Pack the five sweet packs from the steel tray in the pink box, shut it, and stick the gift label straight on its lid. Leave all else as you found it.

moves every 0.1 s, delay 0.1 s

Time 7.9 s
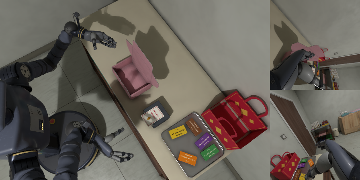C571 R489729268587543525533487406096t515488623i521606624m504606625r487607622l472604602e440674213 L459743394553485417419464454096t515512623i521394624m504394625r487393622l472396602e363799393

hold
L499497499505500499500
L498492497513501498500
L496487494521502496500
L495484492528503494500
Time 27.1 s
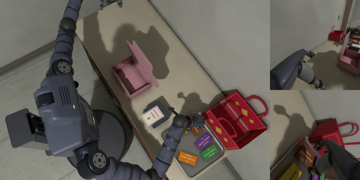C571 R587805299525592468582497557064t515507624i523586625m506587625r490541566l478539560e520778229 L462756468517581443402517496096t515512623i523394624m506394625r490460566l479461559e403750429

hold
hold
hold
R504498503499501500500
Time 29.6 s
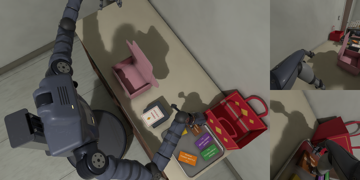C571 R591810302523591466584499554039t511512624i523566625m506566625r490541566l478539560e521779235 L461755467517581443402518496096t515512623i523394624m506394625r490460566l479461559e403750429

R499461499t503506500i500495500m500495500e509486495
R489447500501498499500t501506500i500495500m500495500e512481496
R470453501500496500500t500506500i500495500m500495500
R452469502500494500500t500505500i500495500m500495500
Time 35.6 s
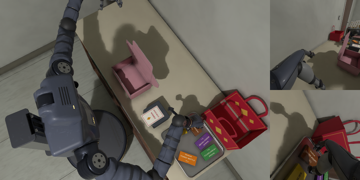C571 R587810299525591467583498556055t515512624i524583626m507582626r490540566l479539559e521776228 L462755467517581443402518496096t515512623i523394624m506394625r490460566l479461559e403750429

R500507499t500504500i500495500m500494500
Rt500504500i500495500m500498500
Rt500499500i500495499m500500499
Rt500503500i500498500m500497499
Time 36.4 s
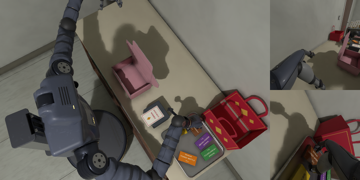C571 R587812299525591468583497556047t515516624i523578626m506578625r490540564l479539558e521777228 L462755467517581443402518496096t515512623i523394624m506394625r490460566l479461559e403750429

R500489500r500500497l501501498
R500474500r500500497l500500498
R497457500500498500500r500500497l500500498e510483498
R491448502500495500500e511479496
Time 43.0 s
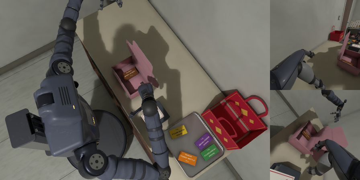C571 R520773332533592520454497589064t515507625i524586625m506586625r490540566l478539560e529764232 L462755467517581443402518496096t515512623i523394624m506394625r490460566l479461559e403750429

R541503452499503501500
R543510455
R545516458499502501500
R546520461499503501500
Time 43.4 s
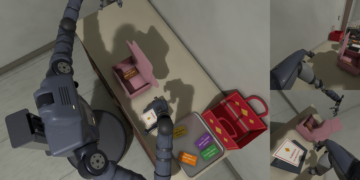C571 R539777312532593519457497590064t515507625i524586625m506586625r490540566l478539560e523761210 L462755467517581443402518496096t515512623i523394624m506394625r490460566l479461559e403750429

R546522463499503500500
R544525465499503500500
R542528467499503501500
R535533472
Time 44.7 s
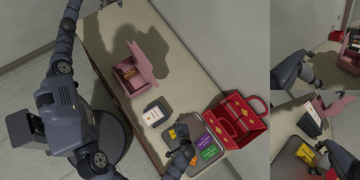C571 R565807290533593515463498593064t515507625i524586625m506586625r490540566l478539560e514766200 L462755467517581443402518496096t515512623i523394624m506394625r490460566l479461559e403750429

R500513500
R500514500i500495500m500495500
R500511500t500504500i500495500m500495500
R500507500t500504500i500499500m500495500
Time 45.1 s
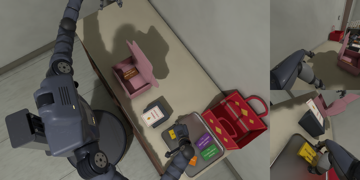C571 R565811290532593515463498593055t515511625i524582625m506581625r490540566l478539560e513768200 L462755467517581443402518496096t515512623i523394624m506394625r490460566l479461559e403750429

Rt500504500i500501500m500495500
Rt499500500i500499500m500499500
Rt500507499i500495500m500496499r500500499l501500499
Rt501515498i500492499m500493498r500500497l501500497
R500501499500500500500t501520496i499490498m500490497
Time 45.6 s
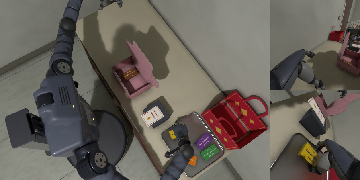C571 R565812291532593516463497593048t515515624i524578625m507578625r490540564l479539558e513768200 L462755467517581443402518496096t515512623i523394624m506394625r490460566l479461559e403750429

Rt501519497i499490499r500500497l501500497
Rt501520496i499489498m499488497r500500497l501501497
Ri500489499
Rr500500497l500500498
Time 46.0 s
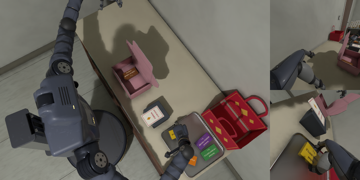C571 R565812290532593516463497593047t515516624i523577625m506577625r490540560l479540554e513768200 L462755467517581443402518496096t515512623i523394624m506394625r490460566l479461559e403750429

Rl500500498
R500499500r500501497
R500489500
R500475500l500501499
R498457502
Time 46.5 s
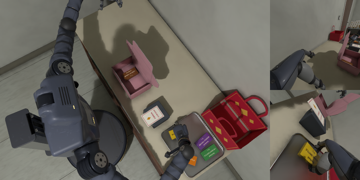C571 R565811290532593516463497593047t515515624i524577625m506577625r491541558l479540553e513768200 L462755467517581443402518496096t515512623i523394624m506394625r490460566l479461559e403750429

R492447507r499501499l500501499e510481499
R478454518500498500500e510485503
R465470530500497500500
R456485537500497500500r500501499l500501499
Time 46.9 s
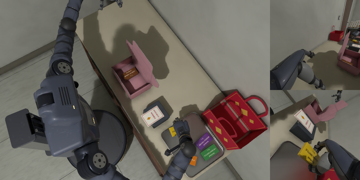C571 R558790296532593516461498592047t515515624i524577625m506577625r490542557l478541551e517761201 L462755467517581443402518496096t515512623i523394624m506394625r490460566l479461559e403750429

R453495539500497501500
R452498540500497501500
R452499541500497500500
R453499542501497500500
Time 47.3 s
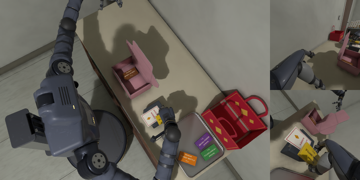C571 R538788313531593517457498590047t515515624i524577625m506577625r490543556l478542551e522766213 L462755467517581443402518496096t515512623i523394624m506394625r490460566l479461559e403750429

R455499544501496500500
R458501546500496500500
R461502549500497500500
R464502551500497500500
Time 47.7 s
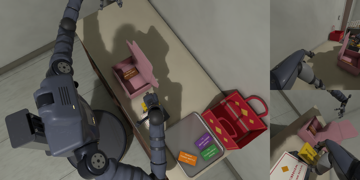C571 R519788333531593519452498588047t515515624i524577625m506577625r490543556l478542551e525772234 L462755467517581443402518496096t515512623i523394624m506394625r490460566l479461559e403750429

R467502552501496500500
R470503552501496500500
R473504550500497500500
R479502539500498500500
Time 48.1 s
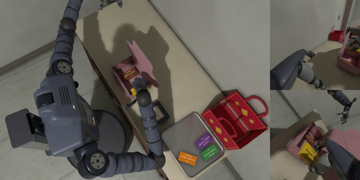C571 R505789356529593520448498585047t515515624i524577625m506577625r490543556l478542551e524774260 L462755467517581443402517496096t515512623i523394624m506394625r490460566l479461559e403750429

R486502526501498500500
R494501512
R499500503
hold
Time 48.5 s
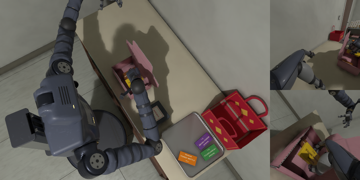C571 R499790366529593521446498584047t515515624i524577625m506577625r490543556l478542551e522774267 L462756468517581443402518496096t515512623i523394624m506394625r490460566l479461559e403750429

hold
R505510502
R509522504
R508537504
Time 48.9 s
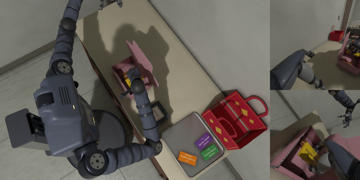C571 R501793367529593521446498584047t515515624i524577625m506577625r490543556l478542551e521776266 L462755467517581443402518496096t515512623i523394624m506394625r490460566l479461559e403750429

R504546502
R501540500
R500527499
R500513500
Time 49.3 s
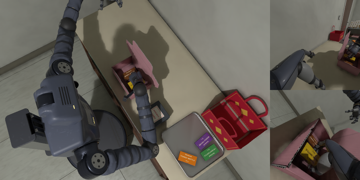C571 R503810368529593521446498584047t515515624i524577625m506577625r490543556l478542551e517782262 L462755467517581443402518496096t515512623i523394624m506394625r490460566l479461559e403750429

hold
hold
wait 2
Rt501516498i499492499m500492498
Rt500505500i500497500m500497500
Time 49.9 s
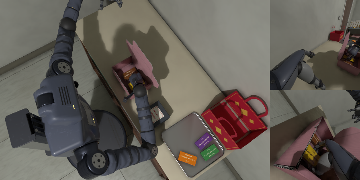C571 R503812368529593521446497584048t515514624i524577625m506577625r490543556l478542551e517783262 L462755467517581443402518496096t515512623i523394624m506394625r490460566l479461559e403750429

Rt500499500i500501500m500501500
Rt500498500i500502500m500502500
Rt500497500i500504500m500503500
Rt500497500i500504500m500504500
Rt500494500i500507500m500507500r500500503l500498504
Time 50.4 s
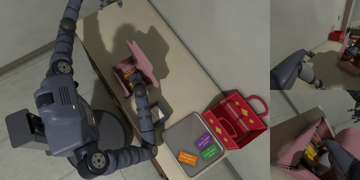C571 R503812368529593521446497584055t515511624i524581626m506580625r490543556l478542551e517783262 L462755467517581443402518496096t515512623i523394624m506394625r490460566l479461559e403750429

Rt500496500r500499504l500499503
Rr500498507l501498506
Rr500499504l501500503
R500498499r500500504l500500503
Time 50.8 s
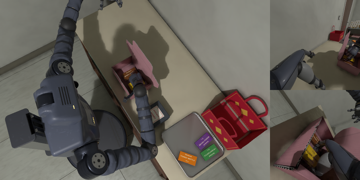C571 R503812368529593521446497584064t515507624i524586626m506586625r490541562l479540556e517783262 L462755467517581443402518496096t515512623i523394624m506394625r490460566l479461559e403750429

R499487499r500500502l500500502
R499474499r500500502
R498458497500501500500r500500502
R499448493500502500500l501500501
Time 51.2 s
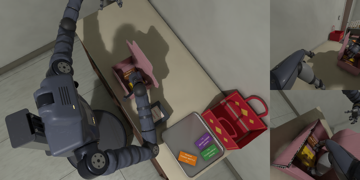C571 R502801367529593521447497585064t515507624i524586626m506586625r490541565l478540558e520779264 L462755467517581443402518496096t515512623i523394624m506394625r490460566l479461559e403750429

R506450479500506500500r500499501
R516458465499512500500
R523468455499516501500l500499501
R527475450500518500500
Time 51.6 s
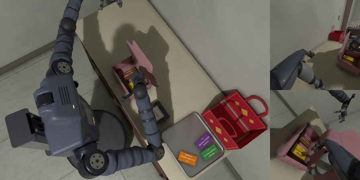C571 R508782354532593517461497592064t515507624i524586626m506586625r490540566l479539559e526772257 L462755467517581443402518496096t515512623i523394624m506394625r490460566l479461559e403750429

R529480448500518500500
R529482448499518500500
R530486447499517500500
R532491447499516500500
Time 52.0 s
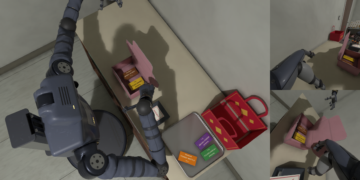C571 R521774331535593508486497599064t515507624i524586626m506586625r490540566l479539560e528768237 L462755467517581443402518496096t515512623i523394624m506394625r490460566l479461559e403750429

R534497447499514500500
R534502447499512501500
R535507448500511500500
R535511450500509500500
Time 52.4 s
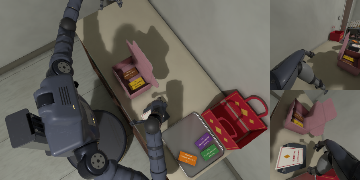C571 R536775308536593501505497600064t515507624i524586626m506586625r490540566l479539560e522764212 L462755467517581443402518496096t515512623i523394624m506394625r490460566l479461559e403750429

R535514450499508500500
R535515450499507500500
R535515451500507500500
R535515451500507500500
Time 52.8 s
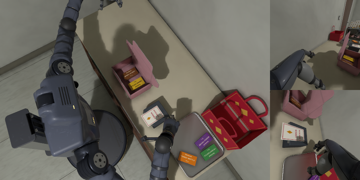C571 R551781286535594497516497599064t515507624i524586626m506586625r490540566l479539560e510757190 L462755467517581443402518496096t515512623i523394624m506394625r490460566l479461559e403750429

R535516451500507500500
R535516451500507499500
R534518452500507499500
R531522456499507500500
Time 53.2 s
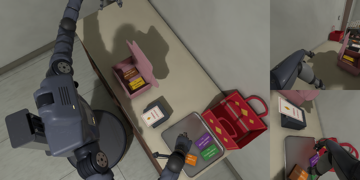C571 R566788264535593493527497596064t515507624i524586626m506586625r490540566l479539560e500746178 L462755467517581443402518496096t515512623i523394624m506394625r490460566l479461559e403750429

R524531467499505500500
R516538478500503500500
R508536489
R502528497
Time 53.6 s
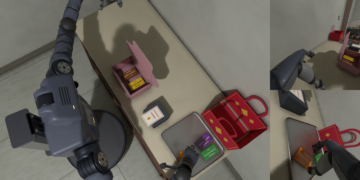C571 R574803253534594491532497595064t515507624i524586626m506586625r490540566l479539560e498746177 L462755467517581443402518496096t515512623i523394624m506394625r490460566l479461559e403750429

R499515500
hold
hold
hold
R500506500t500504500i500496500m500496500
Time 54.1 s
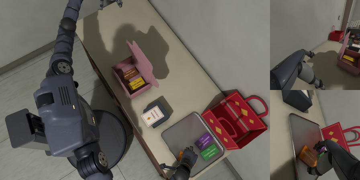C571 R574807253535593491532497595064t515507624i524586626m506586625r490540566l479539560e498747177 L462755467517581443402518496096t515512623i523394624m506394625r490460566l479461559e403750429

R500513500500501500500t500505500i500495500m500495500
R500514500t500505500i500495500m500495500
R500511500t500505500i500495500m500495500
R500506501t500504500i500495500m500495500
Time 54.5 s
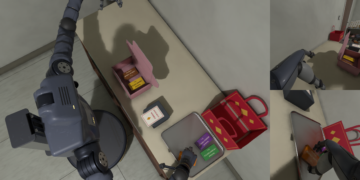C571 R574811253534593491533497595054t515512624i524581626m506581625r490540566l479539560e498750178 L462755467517581443402518496096t515512623i523394624m506394625r490460566l479461559e403750429

Rt500504500i500495500m500495500
Rt500499500i500495500m500499500
R499501499t500501500i500499500m500499500
Rt500509499i500497499m500496498r500500499l500501499
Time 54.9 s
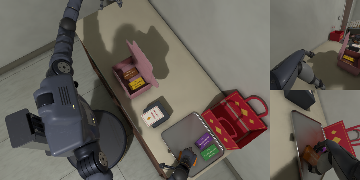C571 R574812254535593491533497595050t515512624i524577626m506578626r490540566l479539560e498750178 L462755467517581443402518496096t515512623i523394624m506394625r490460566l479461559e403750429

Rt501517498i499493499m500492498r500500497l501500497
Rt501521496i499490498m500490497l501500497
R500499500r500500497l501500497
R501489500t501520497i499489499m499488498r500500497l501500497
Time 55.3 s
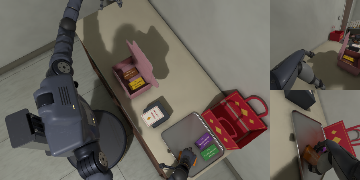C571 R573812253534593491533497595047t515515624i523577625m507577625r490540563l479539557e498750178 L462755467517581443402518496096t515512623i523394624m506394625r490460566l479461559e403750429

R501474500r500500497
R499457503r500500497l500500498
R494448508500498500500
R484455522500495500500t501522496i500490498m500490497r500501497l500501498
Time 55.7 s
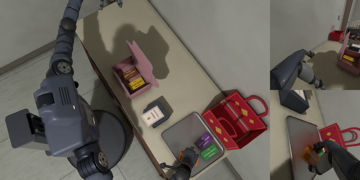C571 R573796255535593491531497595047t515514624i523576626m506576626r490540559l479539554e498744177 L462755467517581443402518496096t515512623i523394624m506394625r490460566l479461559e403750429

R474470536500492500500
R468485546500491500500
R465495549500490500500r499501499l500501499
R464499550500490500500
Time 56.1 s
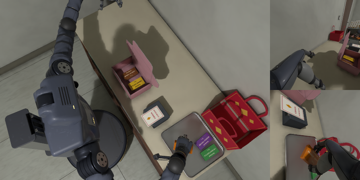C571 R559788274536593496519497598047t515514624i524576625m506576625r490541557l479540552e503751182 L462755467517581443402518496096t515512623i523394624m506394625r490460566l479461559e403750429

R464499551500490500500
R464499551500489500500r500502499l500501499
R464499550500489501500
R464499550501490501500
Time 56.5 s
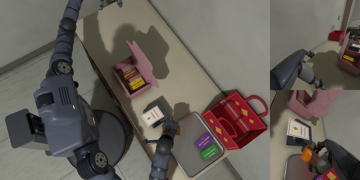C571 R544787296536593501503498600047t515514624i524576625m506576625r490542556l478542551e512765197 L462755467517581443402518496096t515512623i523394624m506394625r490460566l479461559e403750429

R464499550501490500500
R464499550500489500500
R465500551500489500500
R465500551501490500500
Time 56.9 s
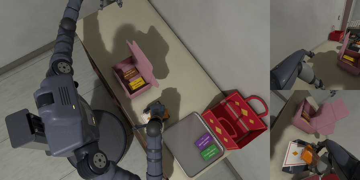C571 R528787318535593507487498599047t515514624i524576625m506576625r490543556l478542551e520774219 L462755467517581443402518496096t515512623i523394624m506394625r490460566l479461559e403750429

R465501551501490500500
R466501550500489500500
R466501550500489500500
R465502551501490500500
